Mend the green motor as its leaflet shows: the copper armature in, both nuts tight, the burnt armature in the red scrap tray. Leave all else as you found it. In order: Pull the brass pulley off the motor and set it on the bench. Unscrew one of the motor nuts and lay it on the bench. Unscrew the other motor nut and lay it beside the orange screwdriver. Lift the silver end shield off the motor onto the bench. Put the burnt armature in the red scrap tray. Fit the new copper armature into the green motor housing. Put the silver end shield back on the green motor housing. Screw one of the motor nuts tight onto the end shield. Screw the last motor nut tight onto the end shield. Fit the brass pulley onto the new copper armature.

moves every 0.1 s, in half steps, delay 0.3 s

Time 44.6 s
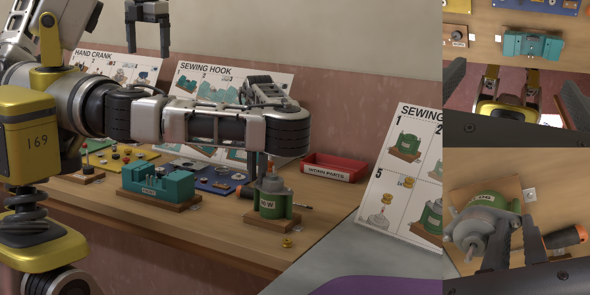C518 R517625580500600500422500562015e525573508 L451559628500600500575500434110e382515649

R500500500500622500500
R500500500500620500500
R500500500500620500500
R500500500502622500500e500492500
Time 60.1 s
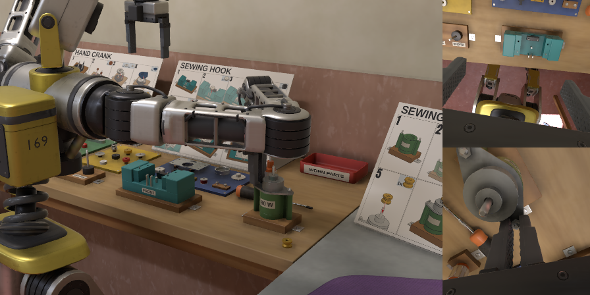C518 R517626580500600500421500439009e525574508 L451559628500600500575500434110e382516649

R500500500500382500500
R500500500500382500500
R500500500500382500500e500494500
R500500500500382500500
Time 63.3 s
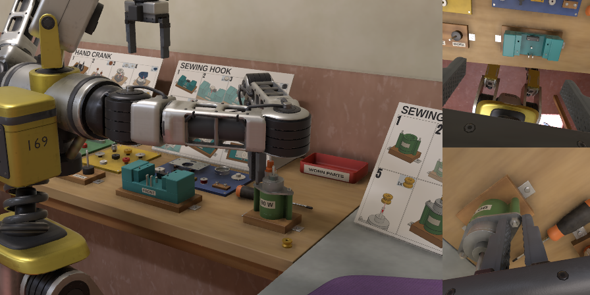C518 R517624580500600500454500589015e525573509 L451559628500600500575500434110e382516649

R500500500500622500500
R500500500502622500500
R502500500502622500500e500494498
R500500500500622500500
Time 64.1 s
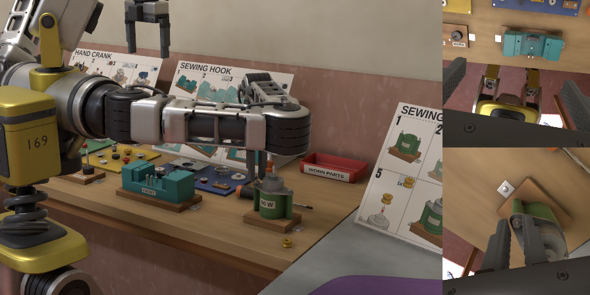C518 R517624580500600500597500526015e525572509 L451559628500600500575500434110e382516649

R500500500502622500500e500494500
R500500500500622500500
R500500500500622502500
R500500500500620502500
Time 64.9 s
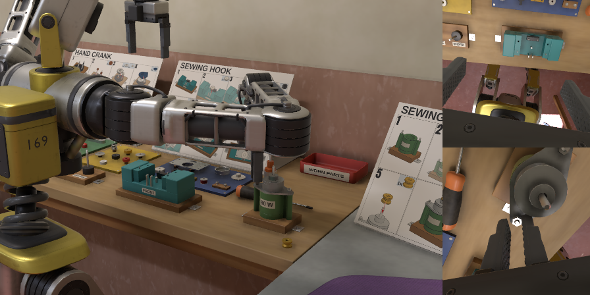C518 R517624580500600500505500400015e525573508 L451559628500600500575500434110e382516649

R502506498500582500500
R502508500500546500500
R502508500500520500500
R500504500500506500485
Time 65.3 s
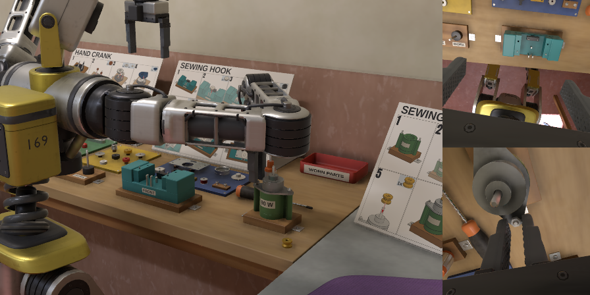C518 R517624580500600500429500429015e525573508 L451559628500600500575500434110e382515649

hold
R500500500
hold
hold
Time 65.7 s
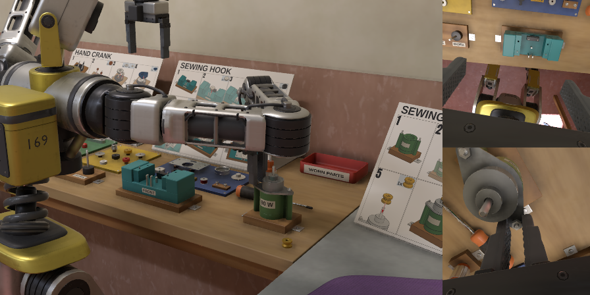C518 R517626580500600500420500440015e525573508 L451559628500600500575500434110e382515649

hold
hold
hold
hold
hold
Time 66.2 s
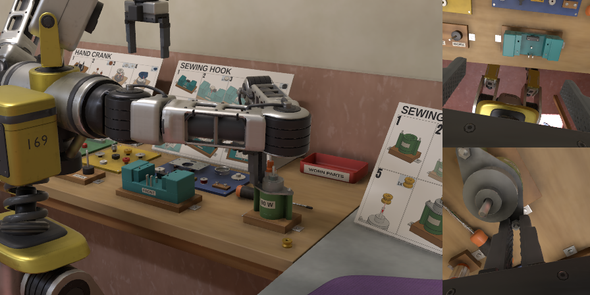C518 R517626580500600500420500440010e525573508 L451559628500600500575500434110e382515649

R500500500500452500500
R500500500500404500500
R500500500500384500500
R500500500500382500500
R500500500500382500500
R500500500500384500500e500496498
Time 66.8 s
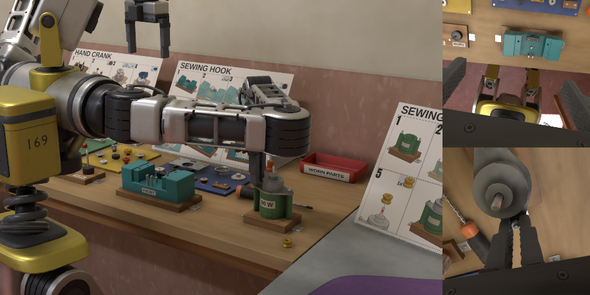C518 R517626580500600500445500417010e525573508 L451559628500600500575500434110e382515649

R500500500500384500500
R500500500500382500500
R500500500500382500500
R500500500500382500500
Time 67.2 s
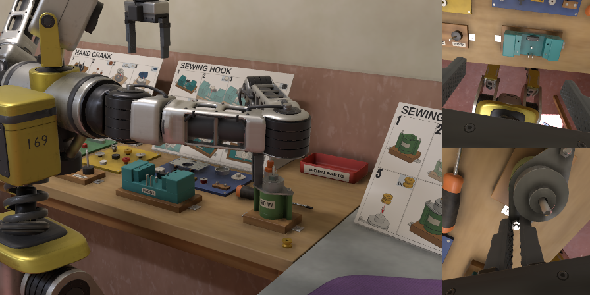C518 R517626580500600500527500404010e525573508 L451559628500600500575500434110e382515649

R500500500500382500500e500496496
R500500500500384500500
R500500500500384500500
R500500500500382500500
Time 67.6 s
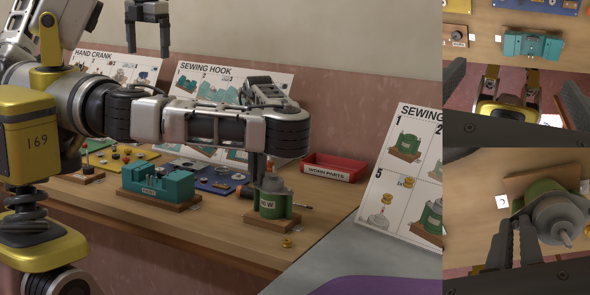C518 R517626580500600500591500458009e525574508 L451559628500600500575500434110e382515649

R500500500500382500500
R500500500500382500500e500496496
R500500500500382500500
R500500500500384500500
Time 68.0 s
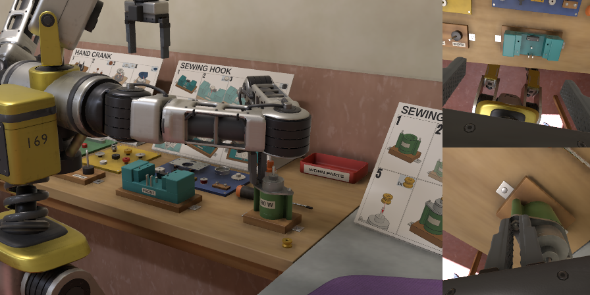C518 R517626580500600500591500541009e525573508 L451559628500600500575500434110e382515649

R500500500500384500500
R500500500500382500500
R500500500500382500500e500496496
R500498500500382500500
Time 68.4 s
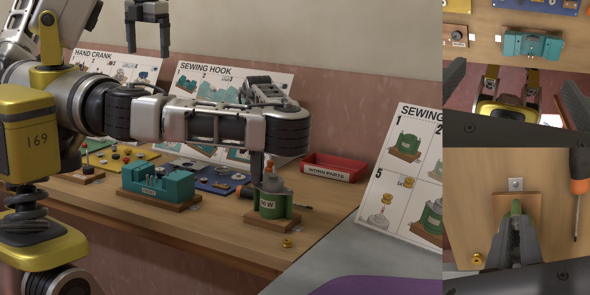C518 R517626580500600500528500596009e525573508 L451559628500600500575500434110e382515649

R500498500500382500500
R500496500500384500500
R500496500500384500500
R500494500500390500500
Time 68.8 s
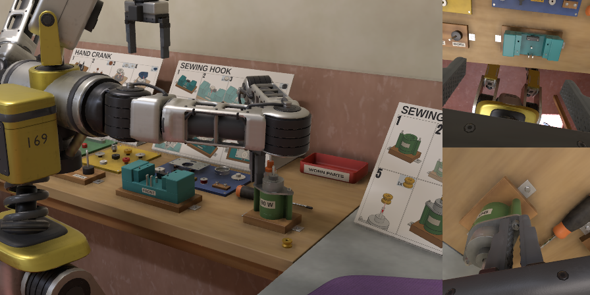C518 R517625580500600500445500584009e525573508 L451559628500600500575500434110e382515649

R500498500500430500500
R502500500500474500500e500492500 Le500502500
hold
hold
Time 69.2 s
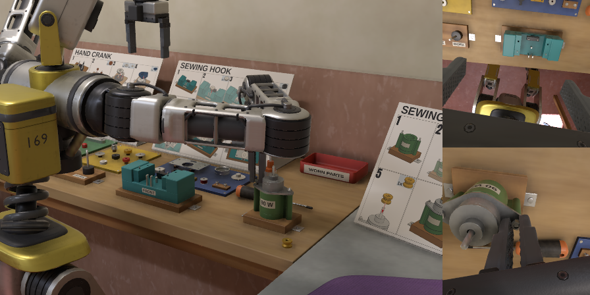C518 R517625580500600500401500515009e525573508 L451559628500600500575500434110e382515649

R500488500
R496476500500508500500
R480476496500548500500
R463488492500590500500
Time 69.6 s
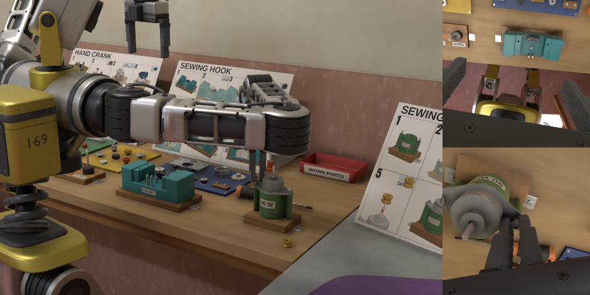C518 R517625580500600500400500504009e525572508 L451559628500600500575500434110e382515649

R455504492500612500500
R453518491500616502500
R454528494500618502500
R456532494500618502500e501506506
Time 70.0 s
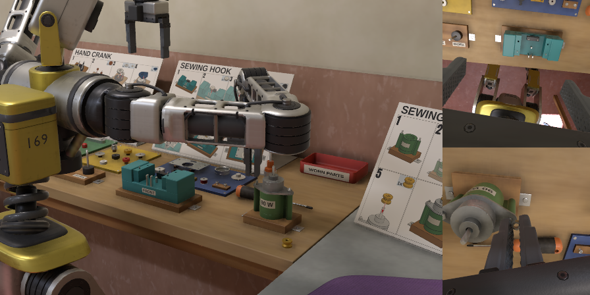C518 R513621579501600500407500536009e525571508 L451559628500600500575500434110e382515649

R459536492500618500500e501506506
R461538492502618500500e499510508
R465542493502618500500
R468544495500618502500
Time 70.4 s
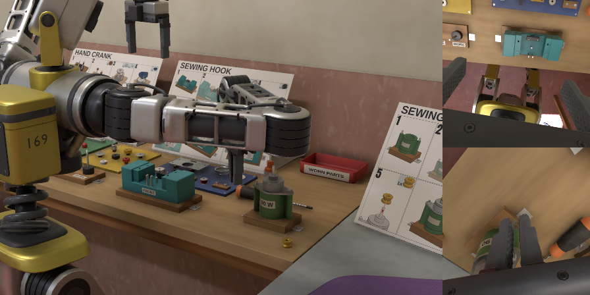C518 R503626578500600500467500594009e525573509 L451559628500600500575500434110e382515649

R472548495500618502500
R476550496500612500500
R484554497500586500500
R490552499502556500500
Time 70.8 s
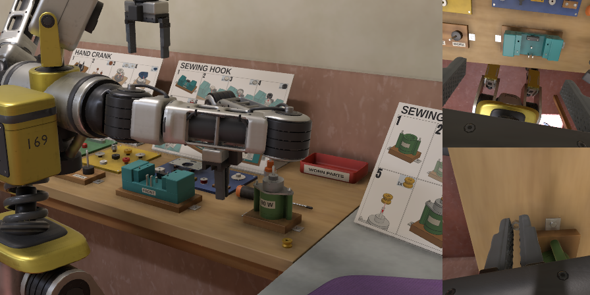C518 R496635576500600500550500587009e526577511 L451559628500600500575500434110e382515649

R496536500502528500500
R498518500500510500511
R500506500
hold
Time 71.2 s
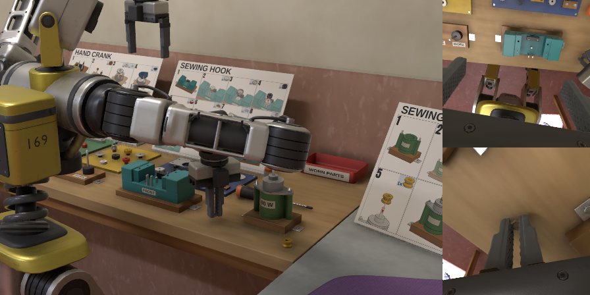C518 R492646576500600500592500540009e525582512 L451559628500600500575500434110e382515649

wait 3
R500490500
R502478500500506500500
R510454501500544500500e503476494
R518434500500584500500e501470490
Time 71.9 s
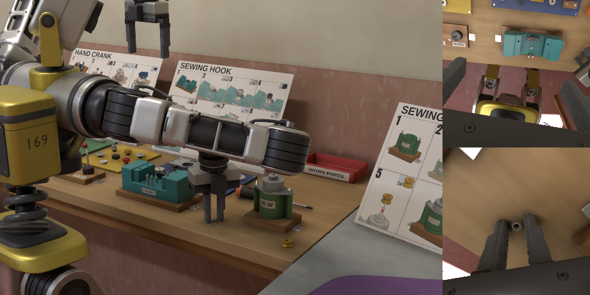C518 R492648576500600500593500536020e525583512 L451559628500600500575500434110e382515649

R530426499500604500500e500468480
R538428498500608500497
R546432498500608500500
R551438497500608500500
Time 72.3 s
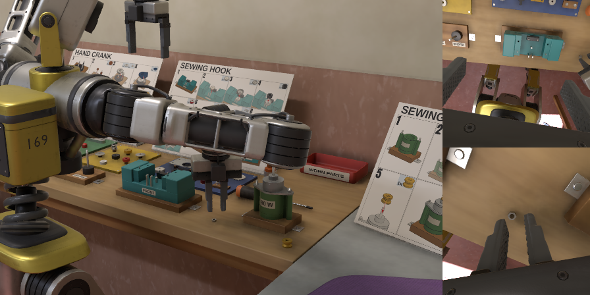C518 R494639576500600500600500505020e525579511 L451559628500600500575500434110e382515649

R557442493500608500500
R561444492500608500500
R563448490500608500500
R565454488500610502500
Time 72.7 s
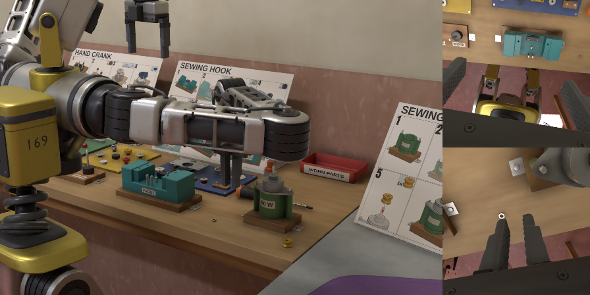C518 R503624575500600501574500433017e525574506 L451559628500600500575500434110e382516649

R570462486500608500500e493486485
R574474483498608500500e493488485
R572498481498608500500e491494485
R566522480500606500500
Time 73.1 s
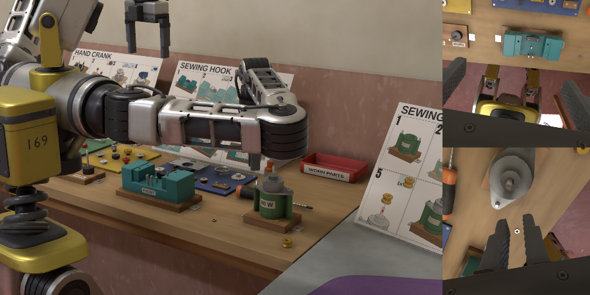C518 R517613573500600501503501400017e523571502 L451559628500600500575500434110e382516649

R546546484500592500500
R525560490500574500500
R508554497500542498500
R502536500
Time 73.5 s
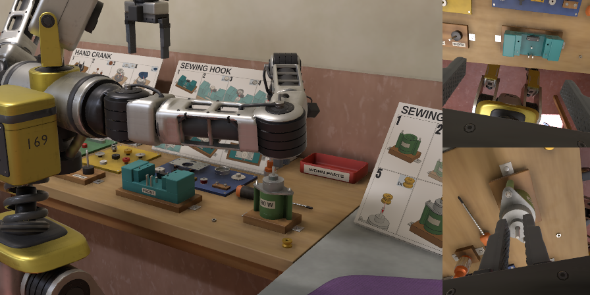C518 R532612569500600500431500428017e522570499 L451559628500600500575500434110e382515649

R500516500500502500500
hold
R500500500
hold
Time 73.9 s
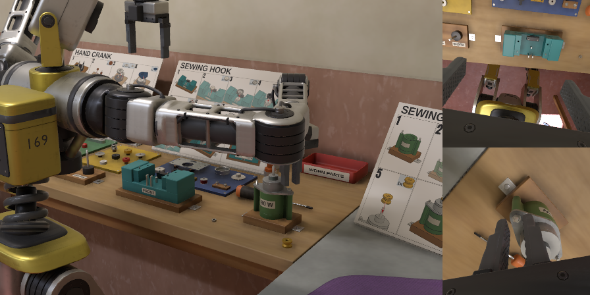C518 R535622568500600500410500456017e521572497 L451559628500600500575500434110e382515649

hold
R500506500500498500500
R500514500
R500516500
R500514500
hold
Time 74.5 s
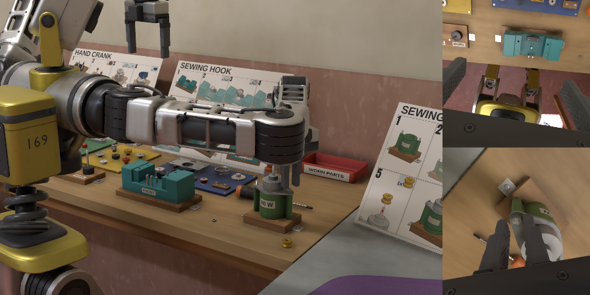C518 R535623568500600500410500456017e521572497 L451559628500600500575500434110e382515649

R500504500
hold
R500500500500500500483
hold
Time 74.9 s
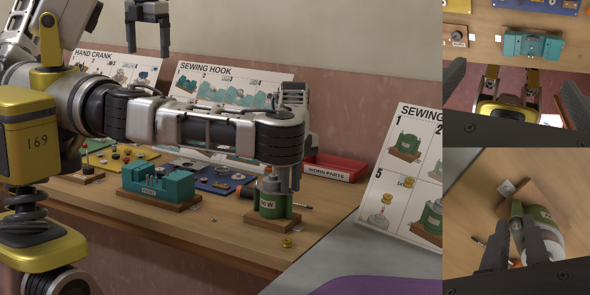C518 R535626568500600500410500456017e521573497 L451559628500600500575500434110e382515649

hold
hold
hold
hold
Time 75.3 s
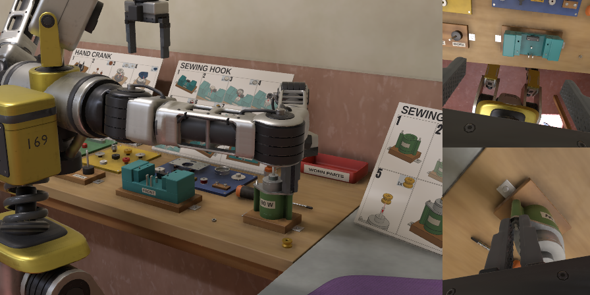C518 R535626568500600500410500456009e521573497 L451559628500600500575500434110e382515649

R500500500500452500500
R500500500500404500500
R500500500500384498500
R500500500500382498500
R500500500500382500500
R500500500500382500500e502492500
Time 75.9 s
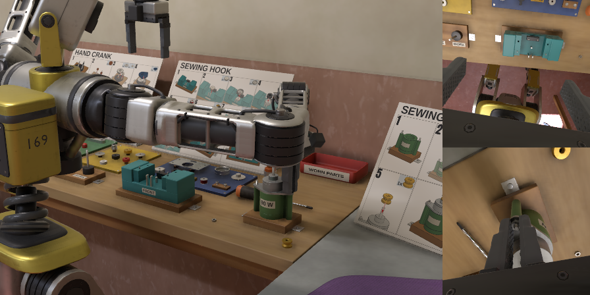C518 R535626568500600500438500421009e521573497 L451559628500600500575500434110e382515649

R500500500500382500500
R500500500500382500500
R500500500500384500500
R500500500500384500500
